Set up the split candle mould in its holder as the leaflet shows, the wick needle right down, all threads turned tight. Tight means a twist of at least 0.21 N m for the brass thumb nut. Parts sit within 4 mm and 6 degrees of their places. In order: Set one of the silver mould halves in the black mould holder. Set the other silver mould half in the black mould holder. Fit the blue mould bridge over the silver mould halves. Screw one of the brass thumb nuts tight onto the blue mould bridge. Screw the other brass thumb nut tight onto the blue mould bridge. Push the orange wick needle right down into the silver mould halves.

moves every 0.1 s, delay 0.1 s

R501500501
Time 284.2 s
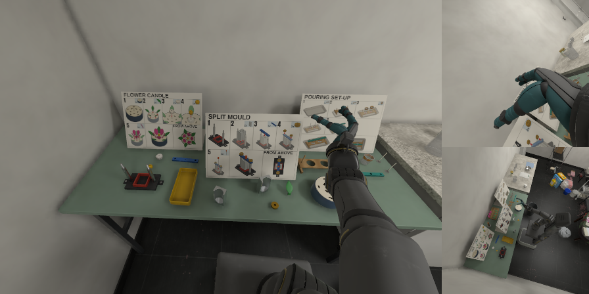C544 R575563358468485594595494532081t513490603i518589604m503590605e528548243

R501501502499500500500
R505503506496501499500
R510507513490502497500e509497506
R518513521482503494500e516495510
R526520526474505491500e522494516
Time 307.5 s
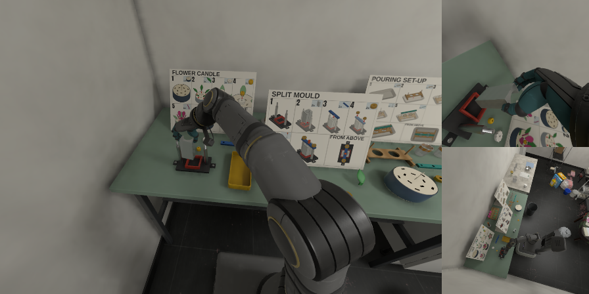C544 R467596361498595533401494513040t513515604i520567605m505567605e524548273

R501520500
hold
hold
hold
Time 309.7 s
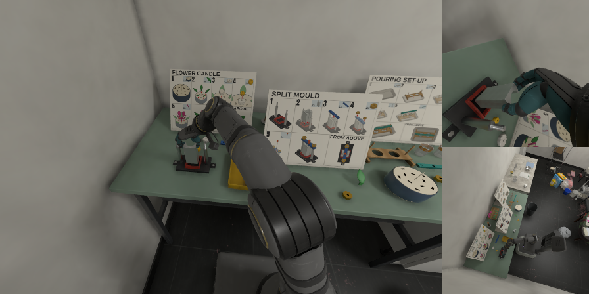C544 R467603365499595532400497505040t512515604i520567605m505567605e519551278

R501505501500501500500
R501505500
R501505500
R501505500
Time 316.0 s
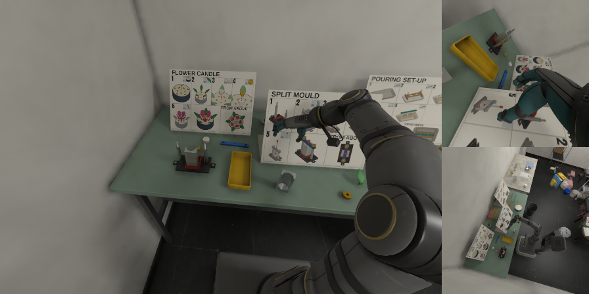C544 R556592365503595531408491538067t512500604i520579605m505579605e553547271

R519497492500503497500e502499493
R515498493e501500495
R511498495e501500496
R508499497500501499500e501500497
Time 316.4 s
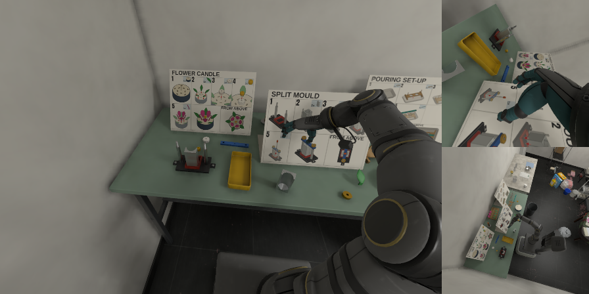C544 R562591363507595531409493540067t512500604i520579605m505579605e554547269

hold
hold
hold
R500500499499500501500i500501500
R499503495496499504500m500501500
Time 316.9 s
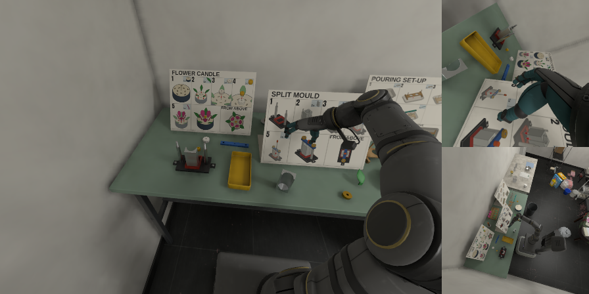C544 R563591362507595531409494541067t512500604i520579605m505579605e554547268

R499506490491499508500
R498510485487499511500
R497512481484498514500
R496513479482498515500
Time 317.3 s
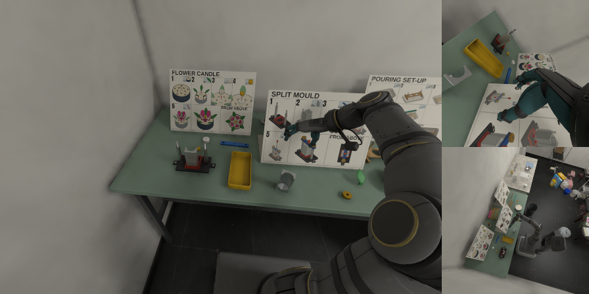C544 R562593359500597523409490541067t512500604i520580605m505580605e557548269

R496513479482498516500
R496514479482498516500
R497514479482498515500
R497514480483498514500
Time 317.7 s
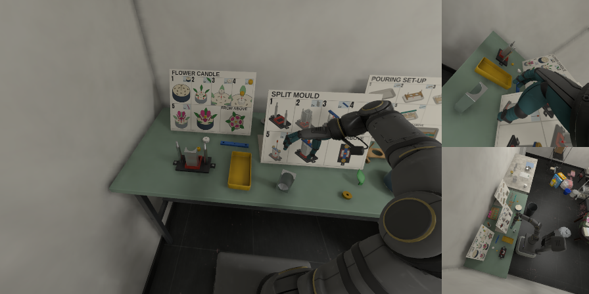C544 R560597351482598502411483541068t512500604i520580605m505580605e563550270

R497515483484498513500
R497517487488499511500
R499518491492499507500
R499513495496500504500
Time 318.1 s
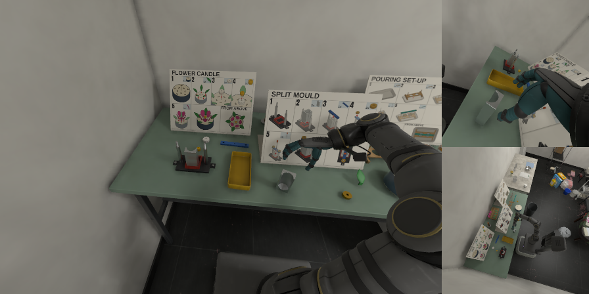C544 R559603344466592482413476544068t512500604i520580605m505580605e570554272

hold
hold
hold
hold
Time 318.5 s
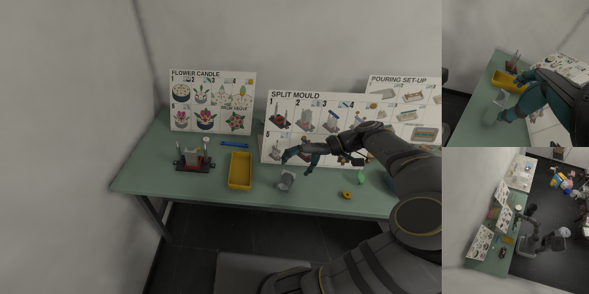C544 R559606343464591480414475544068t512500604i520580605m505580605e570554272

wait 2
R498506499500499500500t501506500i500495500m500495500
R496513498
R494518497m500495500
R493519496t500505500i500495500m500495500
R493517496t500505500i500495500m500495500
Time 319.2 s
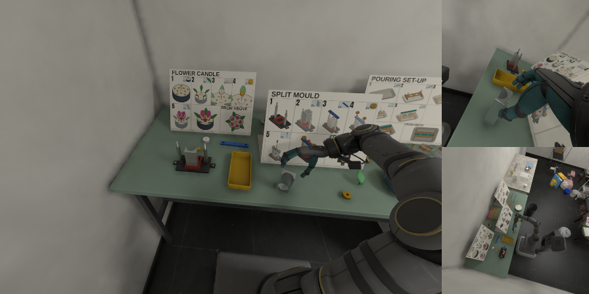C544 R557609342464591480413475544058t513505604i520575605m505575605e571554272

R494514497500500499500t500505500i500495500m500495500
R497509498t500505500i500495500m500495500
Rt500505500i501500500m500495500
R500501500i500501500m500495500
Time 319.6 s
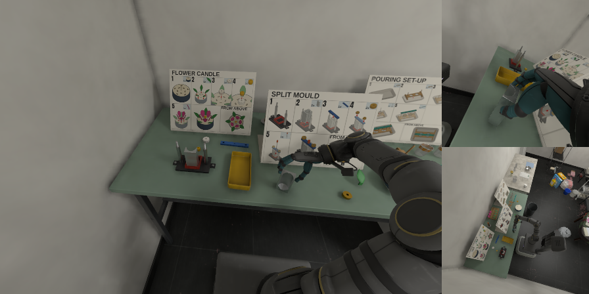C544 R555615341464591480413476543046t513510604i520570605m505569605e570554272

Rt500504500i500497500m500498500
Rt501516497i499490499m500492498
Rt502528493i499484498m500486496
Rt502532491i499484497m499484495
Rt502532490i499482497m499483495
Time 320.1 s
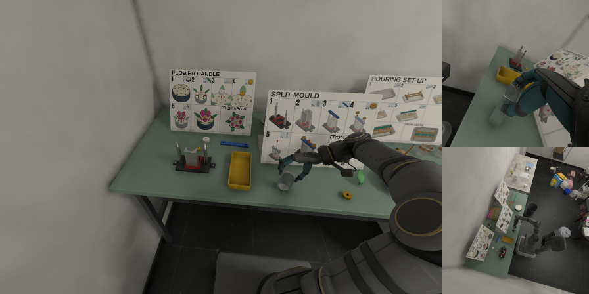C544 R555615341465591480413476543041t513513604i520568605m506567605e570554272

Rt502532490m499483495
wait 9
R499501501
hold
hold
hold
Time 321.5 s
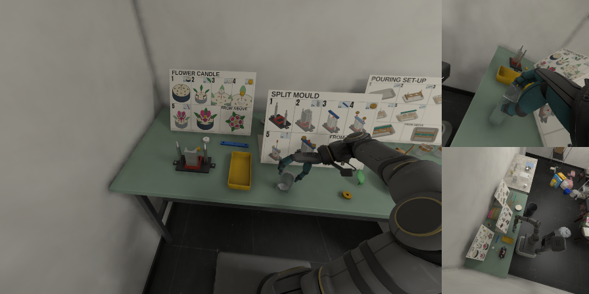C544 R555615341465591480413476543041t513513604i520568605m505567605e570554272

R500485500501500499500
R500469500504499497500
R499452499509499493500
R499446499513498490500
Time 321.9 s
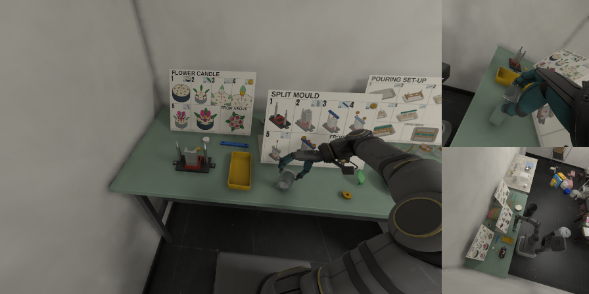C544 R555609341467593482412477543041t512513604i520567605m505566605e565551270

R498449498516498487500
R498456498517499486500
R498464498517499485500
R499468499517499486500
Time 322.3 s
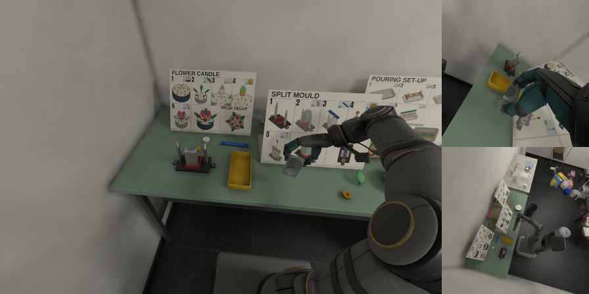C544 R555594341480598498409482538041t512513604i520567605m505566605e552547267

R501471502515499487500
R504473507513499489500
R512473520511499490500
R520471532509499492500
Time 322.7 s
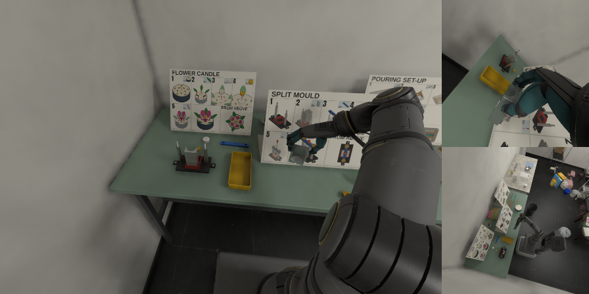C544 R556582342497598518406491534041t512513604i520567605m505566605e537545266

R525470540507499494500
R523472541506499496500
R509480538505499498500
R491488534504498500500
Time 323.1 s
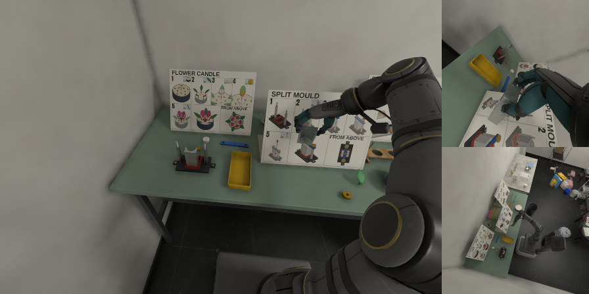C544 R563572355504597526405495532041t512513604i520567605m505566605e558549270

R469494529502497502500
R453497526502497503500e502504513
R443499522502497504500
R438499519502496504500
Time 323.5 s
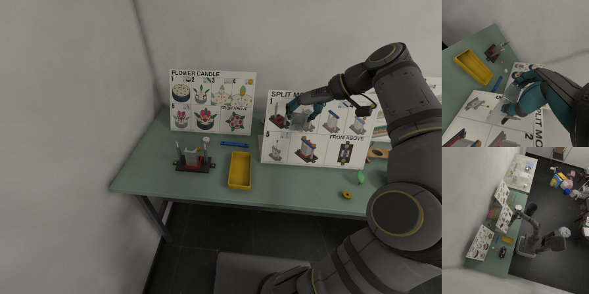C544 R552570365501596528404493528041t512513604i520567605m505566605e560551276

R436499516502496504500
R435499513501496504500
R435499510501496504500
R434499507501495504500
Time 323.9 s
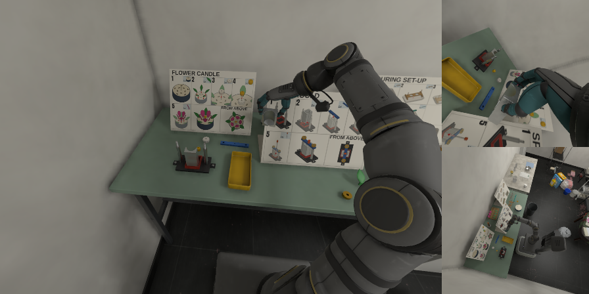C544 R530570370495595529404488524041t512513604i520567605m505566605e557551279

R434499503502495504500
R434499500502495504500
R435499496502495503500
R435498495501495503500
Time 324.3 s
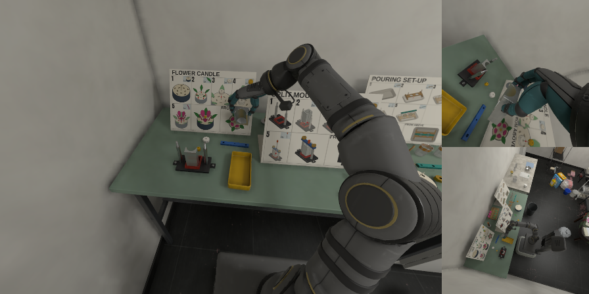C544 R507570371490595530403483518041t512513604i520567605m505566605e552550282

R435498496502495504500
R436498500502495504500t504533490i498483497m500484496
R438499507501495504500
R442501512499495504500
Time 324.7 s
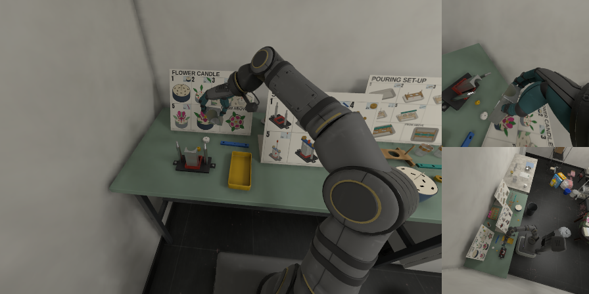C544 R487570370485594531403480513041t513513604i520567605m505566605e549551285

R455507514496495504500
R470514512491496503500
R486522508486496502500
R495527506482496502500
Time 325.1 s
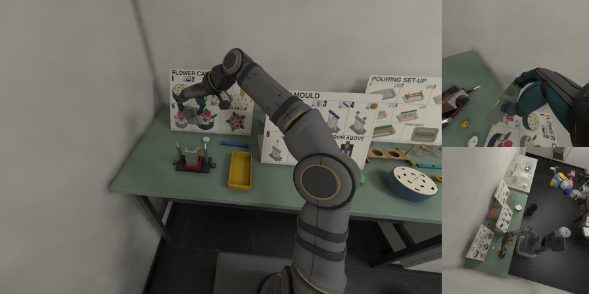C544 R469573374479595523403477508041t514513605i520567605m506566605e541560301

R500529504480495503500
R501530504479495503500
R501533503478495503500
R501537502478495503500
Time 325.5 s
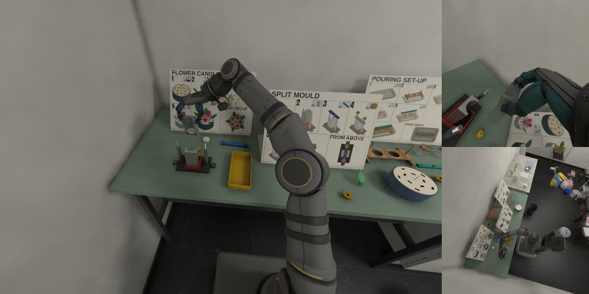C544 R468583374476597499403476508041t514513605i520567605m506566605e537570310

R501542502479495502500
R501544501482495502500
R501540499486496501500
R501532497491497501500
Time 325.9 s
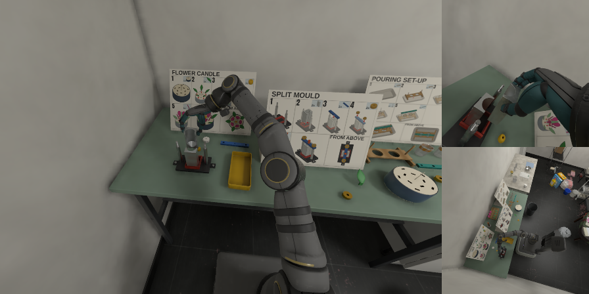C544 R468598374474593474403476508041t514513605i520567605m506566605e534581317

R501519497
R501508498
R501501499
hold
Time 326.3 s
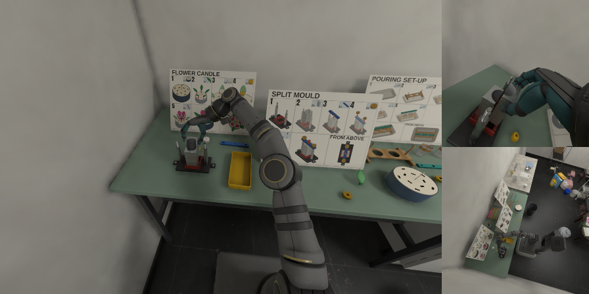C544 R468605373475591468403476508041t514513605i520567605m506566605e535582318

hold
Rt502533489
hold
hold
hold
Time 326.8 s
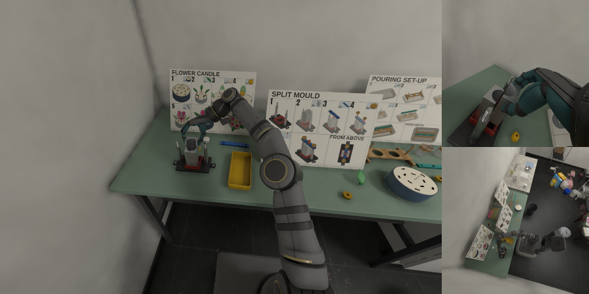C544 R468605373475591468403476508041t513513604i520567605m506566605e535582318

hold
R502498499
hold
hold
hold
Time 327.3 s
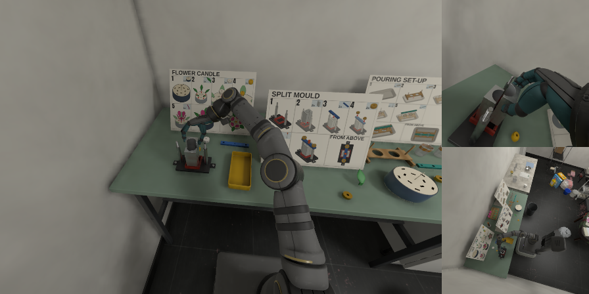C544 R468605373475591468403476508041t513513604i520567605m506566605e535582318

hold
R500501500500501498500
R499503500499502495500
R499504499
R500505498
R501505498
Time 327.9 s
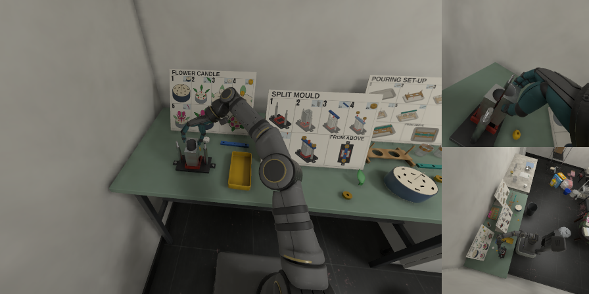C544 R468606373478592468402480510041t513513604i520567605m506566605e535582318

R501505497
R501505498
R501505499
R501505500
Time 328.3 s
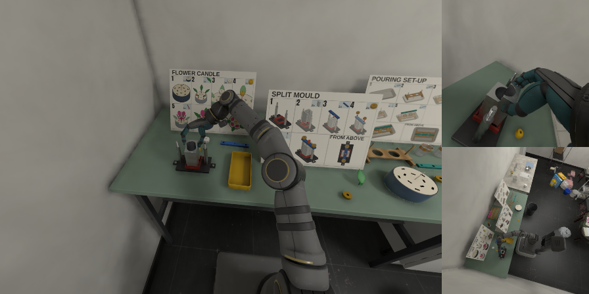C544 R468608372478592468402480510041t513513604i520567605m506566605e536581317

R501506500
R501506500
R501506499
R501506499
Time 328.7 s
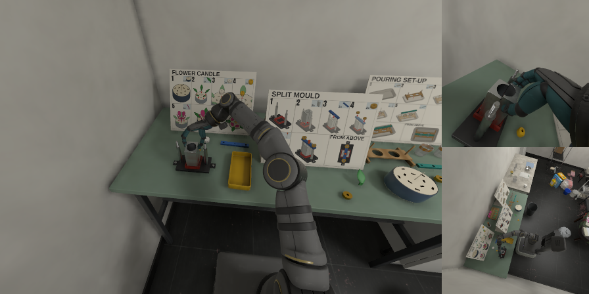C544 R468610372478592468402480510041t513513604i520567605m506566605e537581317

R501505500
R501503500
hold
hold
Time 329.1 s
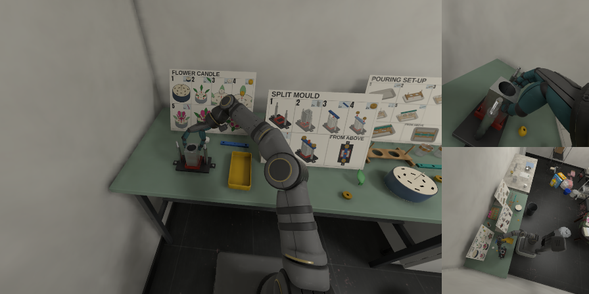C544 R468612372478592468402480510041t513513604i520567605m506566605e538581318

hold
R500503500t501517497i499492499m500492498
Rt499500500i500499500m500499500
Rt500499500i500501500m500501500
R501501500t500499500i500502500m500502500
Rt500499500i500502500m500502500
R502496501t500498500i500503500m500503500
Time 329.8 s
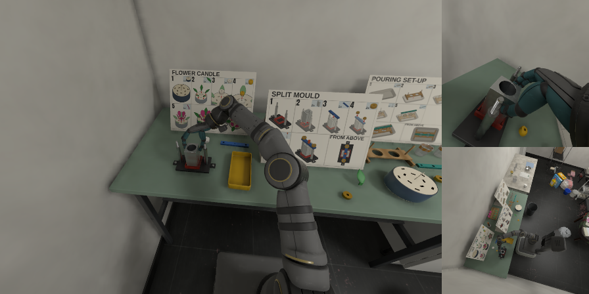C544 R468613372478592468402480510046t513510605i520569605m506568605e538581317

R504484506t500491499i500508500m500508500
R508472510501501499500t500492500
R511469512502504498500t500495500i500504500m499504500
R514474511504508496500i500499500m499500500
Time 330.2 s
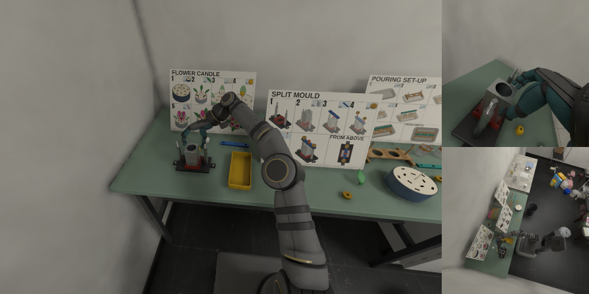C544 R469607375479592468402481510060t513503604i520576605m506576605e534583318

R516484510507512495500t500501500
R517491508510516494500m500499500
R518496507513518494500
R518498507514518495500
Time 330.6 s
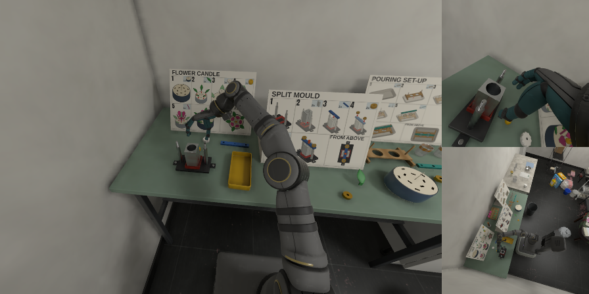C544 R474601379480596480404485523059t513504604i520575605m505575605e541572312

R519499507515518495500
R520500508514519496500e519471469
R520500508513519497500e514474469
R520500509513520499500
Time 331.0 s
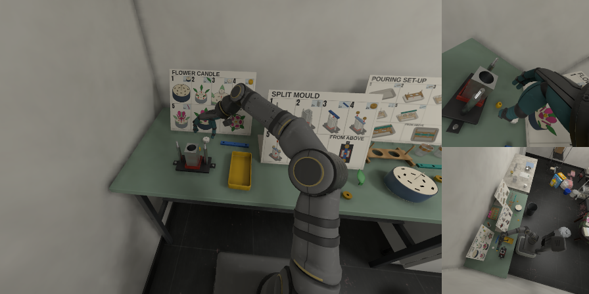C544 R481601382483599501410484542058t513504604i520575605m505575605e548561302

R520499509513520500500
R521499509513520501500
R521499509512520501500
R521500509511520502500
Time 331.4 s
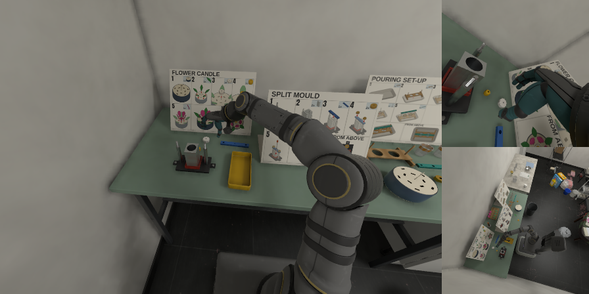C544 R488601386485597520423476559058t513504604i520575605m505575605e549554292

R521500510509521503500
R522500511505521504500
R522500513499521504500
R521501513493520504500
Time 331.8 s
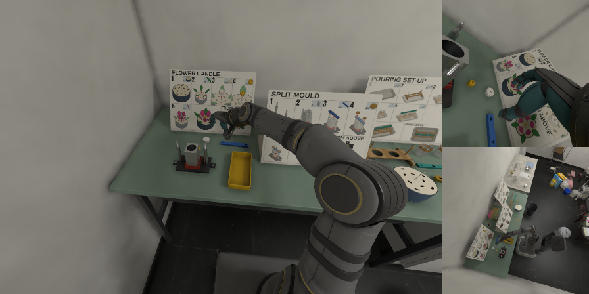C544 R494602390488594531438468572058t513504604i520575605m505575605e547551287

R519505512489520503500
R517511511487520503500
R515515510488520502500
R514518509488521501500
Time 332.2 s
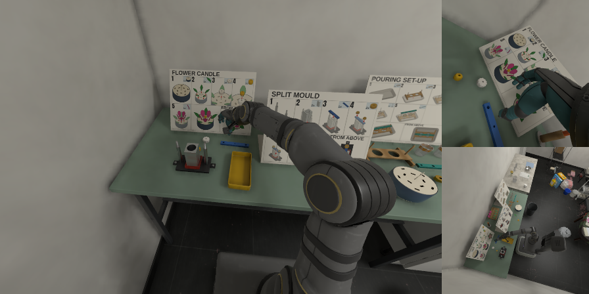C544 R501604394491597522461476589058t513504604i520575605m505575605e541552288

R514518509489521500500
R514519509489521499500
R514519509490521498500
R514519509490521498500
